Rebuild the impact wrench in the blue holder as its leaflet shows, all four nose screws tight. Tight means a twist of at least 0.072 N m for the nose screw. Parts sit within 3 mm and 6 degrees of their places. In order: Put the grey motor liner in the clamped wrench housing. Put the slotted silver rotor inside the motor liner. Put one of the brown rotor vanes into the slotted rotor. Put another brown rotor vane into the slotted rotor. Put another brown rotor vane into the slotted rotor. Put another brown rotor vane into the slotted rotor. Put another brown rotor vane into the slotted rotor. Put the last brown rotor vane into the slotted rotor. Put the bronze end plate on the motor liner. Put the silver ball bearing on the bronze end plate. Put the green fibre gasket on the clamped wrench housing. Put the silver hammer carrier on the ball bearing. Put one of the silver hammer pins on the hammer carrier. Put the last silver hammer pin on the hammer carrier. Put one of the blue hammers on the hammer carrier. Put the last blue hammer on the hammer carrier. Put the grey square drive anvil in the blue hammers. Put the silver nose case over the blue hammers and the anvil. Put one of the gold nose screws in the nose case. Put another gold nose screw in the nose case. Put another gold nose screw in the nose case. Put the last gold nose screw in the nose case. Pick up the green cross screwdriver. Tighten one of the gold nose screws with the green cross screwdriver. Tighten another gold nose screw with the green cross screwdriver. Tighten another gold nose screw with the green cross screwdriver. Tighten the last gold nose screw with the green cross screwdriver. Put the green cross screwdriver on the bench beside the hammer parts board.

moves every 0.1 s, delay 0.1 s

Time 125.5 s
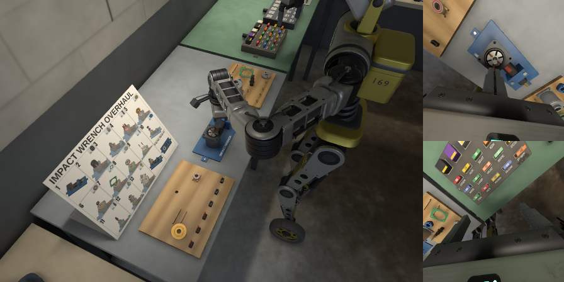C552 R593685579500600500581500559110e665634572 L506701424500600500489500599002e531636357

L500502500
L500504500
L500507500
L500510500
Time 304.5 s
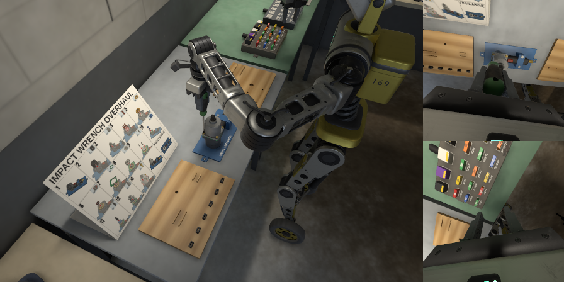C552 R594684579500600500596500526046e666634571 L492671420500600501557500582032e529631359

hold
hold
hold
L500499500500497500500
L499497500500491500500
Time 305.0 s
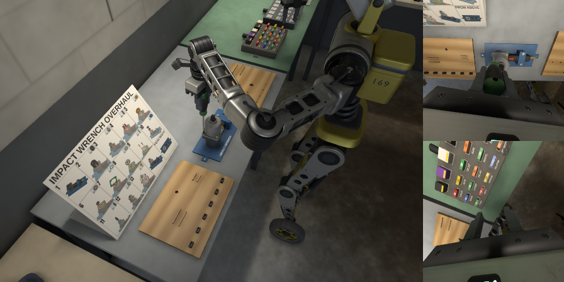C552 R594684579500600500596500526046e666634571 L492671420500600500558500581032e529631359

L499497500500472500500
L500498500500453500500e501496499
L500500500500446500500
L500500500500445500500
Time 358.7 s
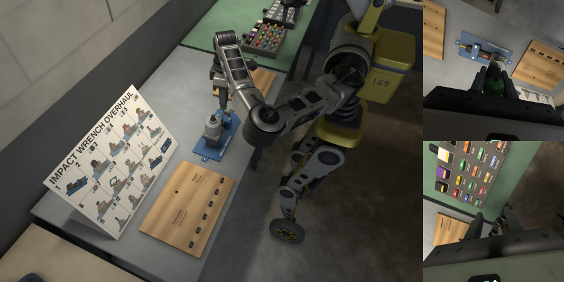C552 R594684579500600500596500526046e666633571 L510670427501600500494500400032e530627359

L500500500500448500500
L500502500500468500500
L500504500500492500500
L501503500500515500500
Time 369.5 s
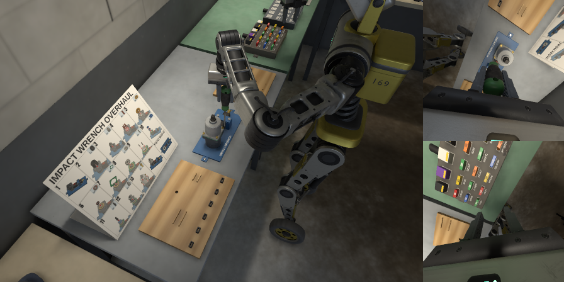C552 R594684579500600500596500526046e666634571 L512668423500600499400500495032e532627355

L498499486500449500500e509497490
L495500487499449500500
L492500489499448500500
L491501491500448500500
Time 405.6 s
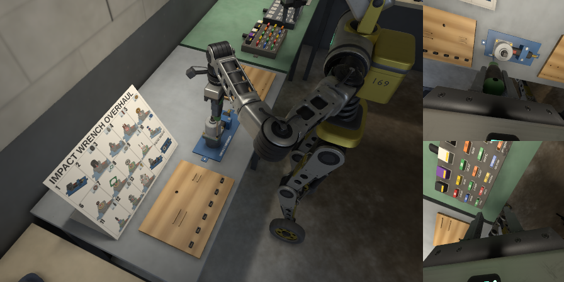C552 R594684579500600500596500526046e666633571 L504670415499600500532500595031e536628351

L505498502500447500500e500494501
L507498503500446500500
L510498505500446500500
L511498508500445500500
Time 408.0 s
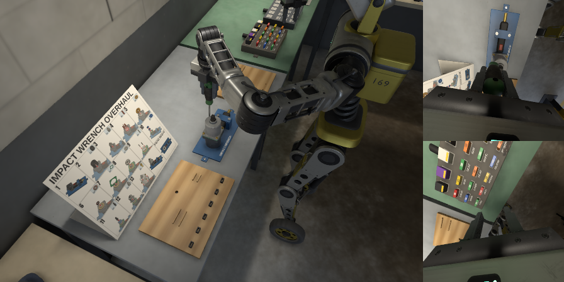C552 R594684579500600500596500526046e666633571 L498671432500600501585500447032e526622366

L500502500500548500500
L500502500500556500500
L500502500500559500500
L500502500500559500500e499500502
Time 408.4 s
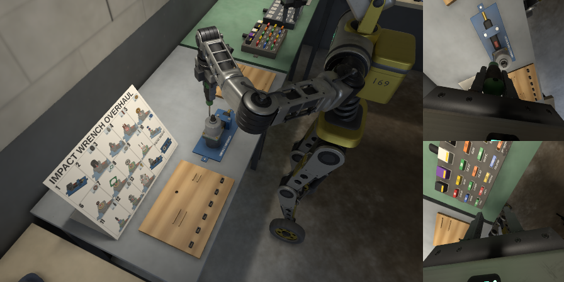C552 R594684579500600500596500526046e666633571 L498671432501600501536500407031e526623366

L500502500500559500500
L500502500500559500500
L500502500500560500500
L500501500500560500500
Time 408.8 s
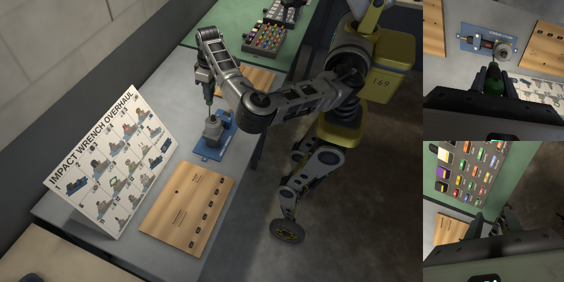C552 R595684579500600500596500526046e666634571 L498671432501600499441500419031e525624367

L500502500500559500500e500500500
L499502500500559500500
L499502500500559500500
L499502500500559500500
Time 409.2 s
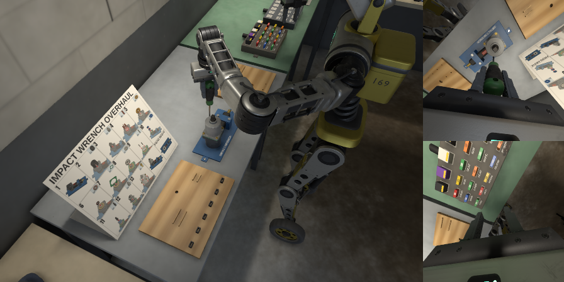C552 R595684579500600500596500526046e666633571 L498671432500600498401500485031e525624367

L500502500500559500500
L500502500500559500500e501500498
L500502500500559500500
L500502500500559500500
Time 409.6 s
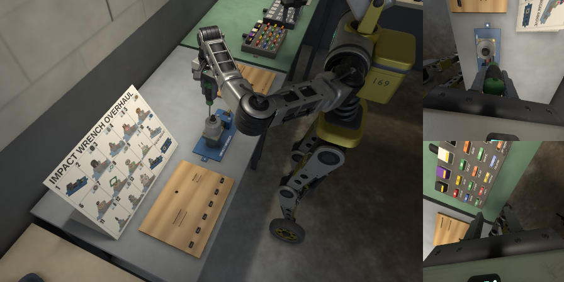C552 R594684579500600500596500526046e666633571 L498671432499600499435500576031e525625367

L499502500500559499500
L499502500500559499500
L500502500500559500500e501501498
L500502500500555500500
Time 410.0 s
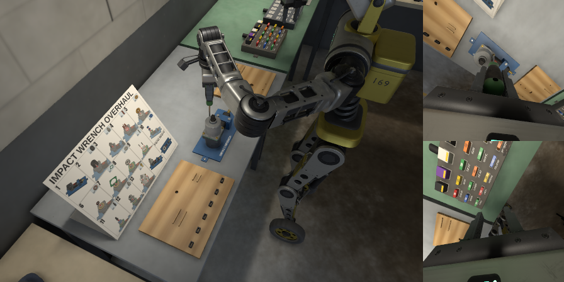C552 R594685579500600500596500526046e666633571 L497671432499600500519500598031e525626366

L500502500500534500500
L500501500500512500500
hold
hold
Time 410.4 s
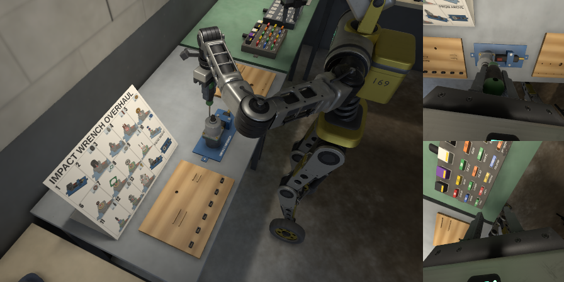C552 R594684579500600500596500526046e666633571 L498671432499600500557500582031e525626366

L500499500500497500500
L500497500500491500500
L500497500500472500500
L500498500500453501500
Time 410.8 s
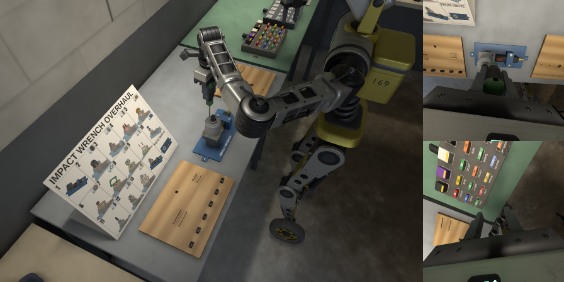C552 R594684579500600500596500526046e666633571 L498670432499600500552500585031e525626366

L500499500500445501500e500495501
L500500500500444500500
L500500500500444500500
L500500500500444500500
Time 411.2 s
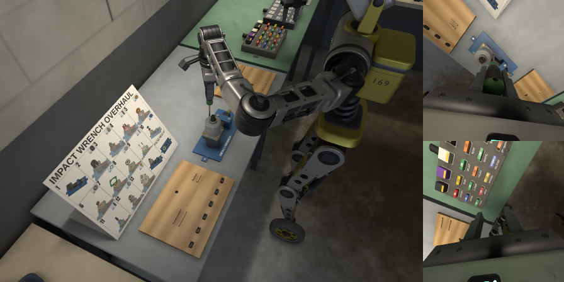C552 R594684579500600500596500526046e666633571 L498670432499600498466501594031e525625367

L500500500501444500500
L501500500501444500500e500497501
L500499500500444500500
L500499500500444500500
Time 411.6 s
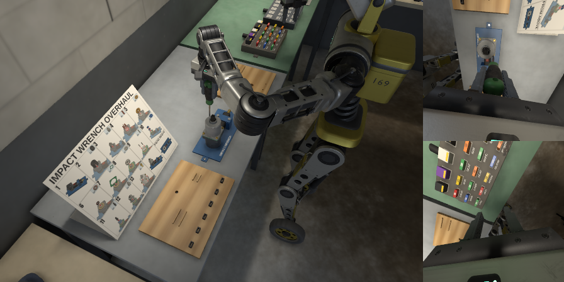C552 R594684579500600500596500526046e666633571 L498670432500600498407501536031e525624367

L501500500500444500500
L500500500500444500500e501497499
L500500500500444500500
L500500501500444500500
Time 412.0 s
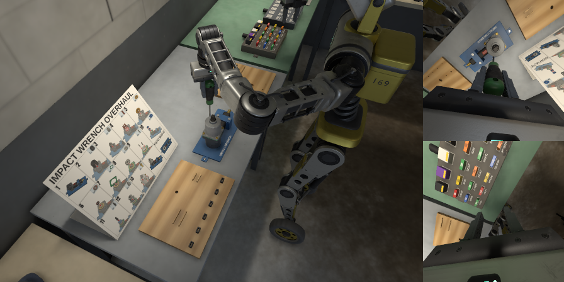C552 R594685579500600500596500526046e666633571 L498670432501600499412501453031e525623367

L500500500500444500500
L500499500500444500500e501494500
L500499500500444500500
L500500501500444500500
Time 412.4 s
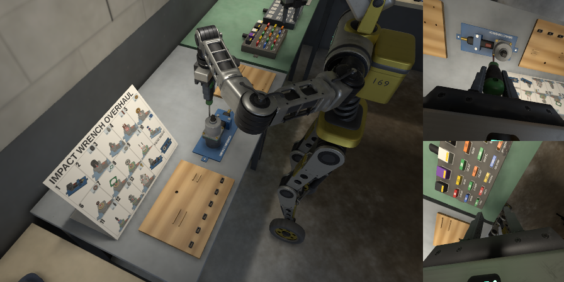C552 R594684579500600500596500526046e666633571 L498670432502600500479501402031e526622366

L500500500500444500500
L500500500500444500500
L500500500500444500500
L500500500500448500500e501495500
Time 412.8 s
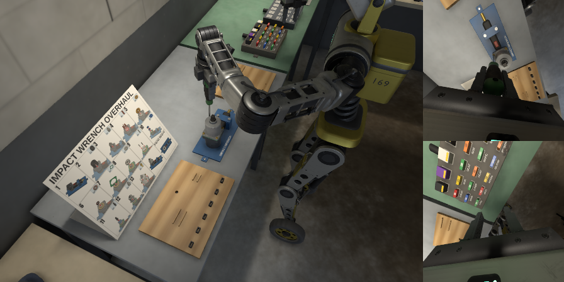C552 R594684579500600500596500526046e666633571 L498670433501600502560501420031e526622366

L500502500500468500500
L500503500500492500500
L500503500500516500500
L500502500500535500500
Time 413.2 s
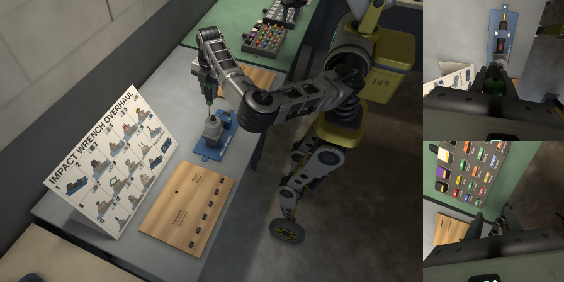C552 R594684579500600500596500526046e666633571 L498671433500600501583500445031e526621366

L500502500500548500500
L500502500500556500500
L500502500500559500500
L500502500500559500500e499500502
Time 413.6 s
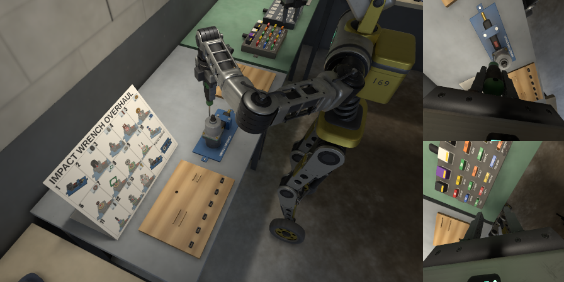C552 R594684579500600500596500526046e666633571 L498671433501600500523500403031e525623366

L500502500500559500500
L500502500501559500500
L499502500501559500500
L499502500500559500500
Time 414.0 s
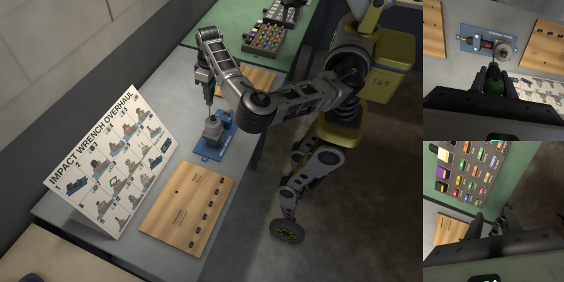C552 R594684579500600500596500526046e666633571 L498671432501600499439500421031e525623367

L500502500500559500500e500500500
L500502500500560500500
L500502500500560499500
L499502500500559499500
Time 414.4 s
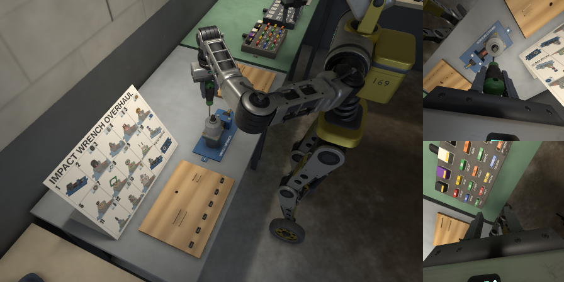C552 R595684579500600500596500526046e666633571 L498671432500600498400500499031e525624367

L500502500500559499500
L500502500500559500500e501500498
L500502500500559500500
L500502500500559499500
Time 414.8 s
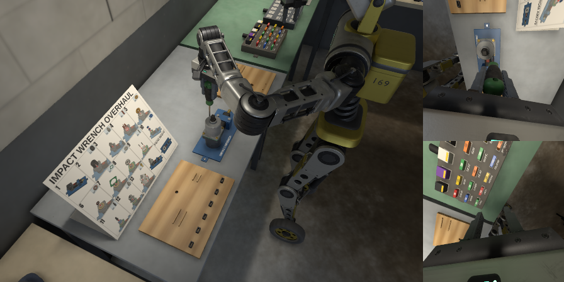C552 R595684579500600500596500526046e666633571 L498671432499600498437501577031e525625367

L500502500500559499500
L500502500500559500500
L500502500500560500500e501501498
L500502500500555500500
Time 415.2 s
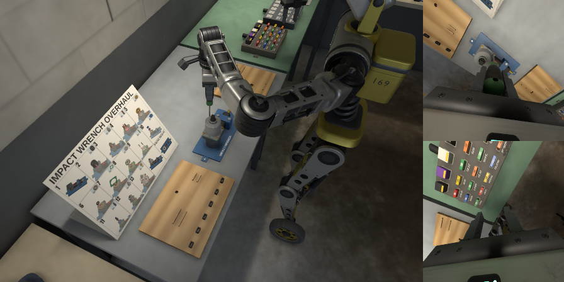C552 R595684579500600500596500526046e666633571 L498671433498600499521501598031e525626366

L500502500500534500500
L500501500500512500500
hold
hold
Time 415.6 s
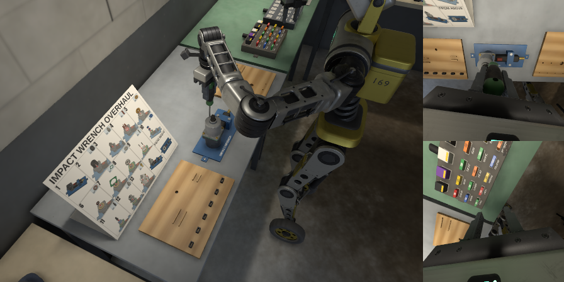C552 R594684579500600500596500526046e666633571 L498671433498600500559501581031e525626366

L500499500500497500500
L499497500500491500500
L499497500500473500500
L500498500500454500500
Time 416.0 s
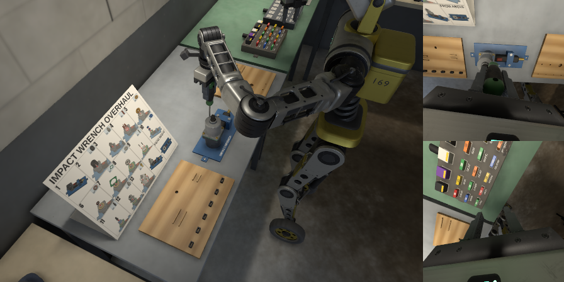C552 R594684579500600500596500526046e666633571 L497670433499600500549501587031e525626366

L500499500500445501500e500496501
L500500500500444501500
L501500500500444500500
L501500500501444500500
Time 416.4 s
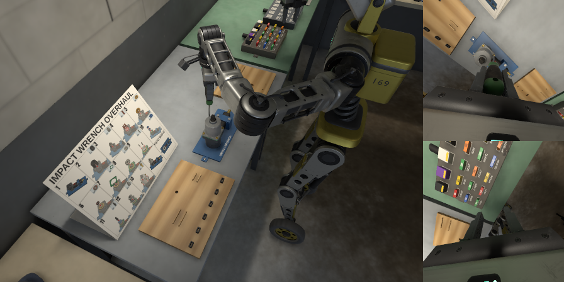C552 R594684579500600500596500526046e666633571 L498670432498600498469501595031e525625367

L500500500501444500500e501496499
L500500500500444500500
L500499500500444500500
L501500500500444500500
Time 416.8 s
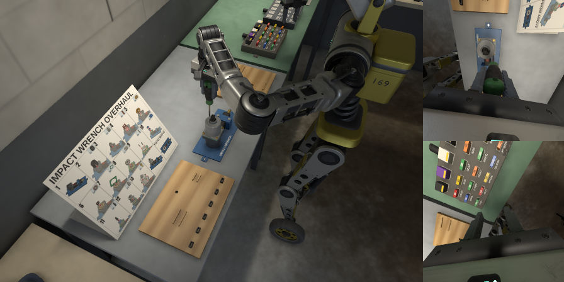C552 R594684579500600500596500526046e666633571 L498670432500600498408501538031e525624367

L500500500500444500500
L500500500500444500500e501496499
L500500500500443500500
L500499500500443500500
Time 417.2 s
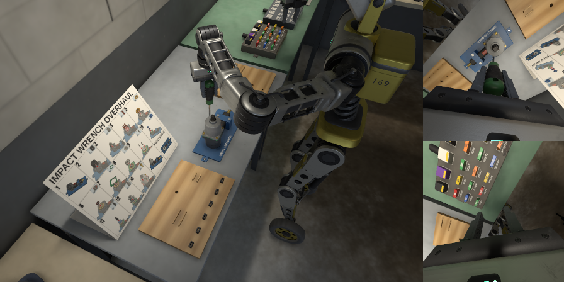C552 R594684579500600500596500526046e666633571 L498670432501600499411501454031e525623367

L500500500500444500500
L500500500500444500500
L500500500500444500500e501495500
L500499501500444500500
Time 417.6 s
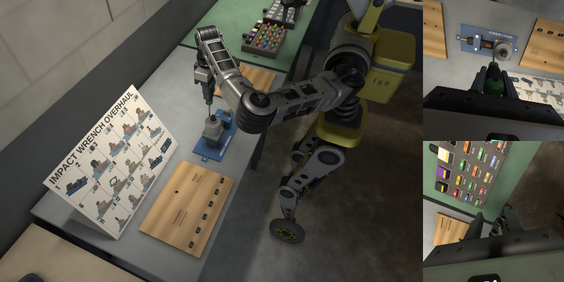C552 R594685579500600500596500526046e666633571 L498670432502600500477501403031e525622366

L500499500500444500500
L500500500500444500500
L500500500500444500500
L500500500500448500500
